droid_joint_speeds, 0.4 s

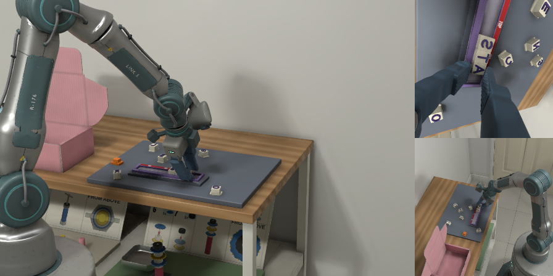R joints 45 11 127 38 23 25, 421 -308 50, 44 -11 -89, 87 -20 45, 23. Torso joints 68. Base. Camera -1210 -671 739, 92 18 -34, 18 -98 -2

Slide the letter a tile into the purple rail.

[0.00, -0.01, -0.01, -0.04, 0.02, 0.04, 0.73, 0.000, 0.000, 0.000, 0.000]
